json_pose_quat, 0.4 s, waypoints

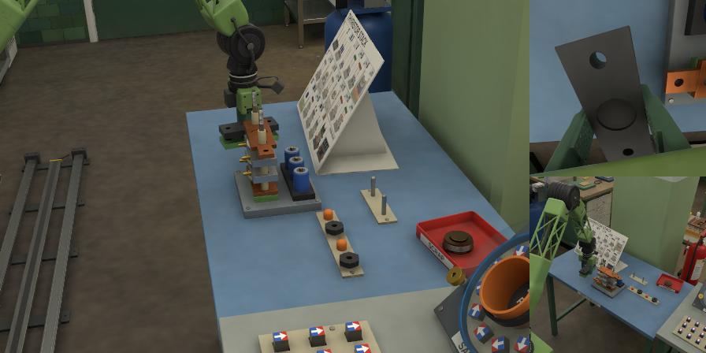R 763 189 59, 0 -1 -100, 16 -99 0, 52. Base. Camera 592 -1401 793, 11 88 -46, 99 -16 -5
{"arm": {"position": [0.763, 0.189, 0.059], "rotation": [0.003, 0.997, 0.081, -0.001], "gripper": 0.052}, "base": [0.000, 0.000, 0.000]}

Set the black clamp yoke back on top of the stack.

{"arm": {"position": [0.764, 0.172, 0.190], "rotation": [0.002, 0.947, 0.322, -0.002], "gripper": 0.042}}
